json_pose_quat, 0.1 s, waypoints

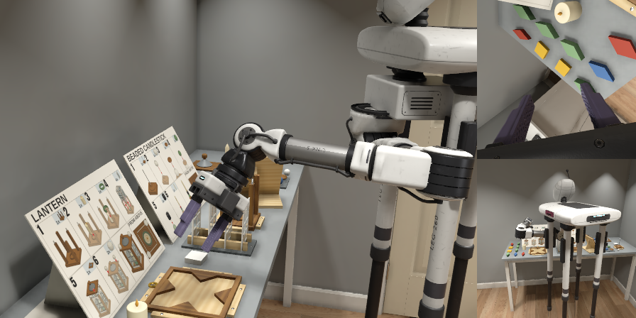R 699 254 248, 54 30 -79, -74 -28 -61, 62. Base. Camera 736 1145 672, -13 -95 -28, -99 13 3
{"arm": {"position": [0.699, 0.254, 0.248], "rotation": [0.290, -0.785, 0.527, -0.148], "gripper": 0.062}, "base": [0.000, 0.000, 0.000]}

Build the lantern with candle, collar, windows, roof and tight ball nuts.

{"arm": {"position": [0.759, 0.244, 0.225], "rotation": [0.180, -0.928, 0.258, -0.199]}, "base": [0.001, 0.000, 0.000]}
